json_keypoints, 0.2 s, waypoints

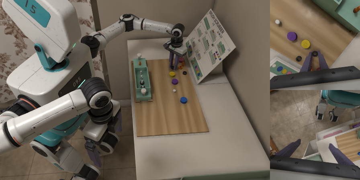R 401 -183 284, 0 0 -100, 0 100 0, 128. L 409 572 30, 0 0 -100, -94 33 0, 25. Base. Camera 641 -458 926, -30 61 -73, 91 42 -2
{"right": {"points": [400.7, -183.3, 404.1, 400.5, -257.3, 284.0, 400.7, -109.3, 284.1]}, "left": {"points": [409.0, 572.0, 149.6, 387.6, 579.8, 29.7, 429.9, 564.9, 29.6]}, "base": [0.0, 0.0, 0.000]}

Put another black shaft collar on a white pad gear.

{"right": {"points": [400.2, -183.8, 404.2, 400.0, -257.7, 284.1, 400.3, -109.7, 284.3]}, "left": {"points": [389.3, 543.4, 187.6, 379.1, 546.1, 67.7, 399.0, 541.2, 67.6]}, "base": [-0.5, 0.0, 0.000]}
